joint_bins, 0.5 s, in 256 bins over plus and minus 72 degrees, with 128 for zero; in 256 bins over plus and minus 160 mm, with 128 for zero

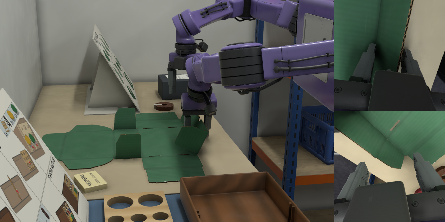R joints 109 67 68 120 -56 -98 24, 436 -260 115, 1 1 -100, 85 -53 0, 80. L joints 84 3 78 89 -75 -74 21, 409 -144 20, 2 -25 -97, -100 -6 0, 46. Torso joints 737. Base. Camera 546 1136 484, -4 -95 -30, -100 4 0

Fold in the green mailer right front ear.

123 149 123 142 114 131 74 218 127 127 128 121 131 128 121 0 128 128 128 128
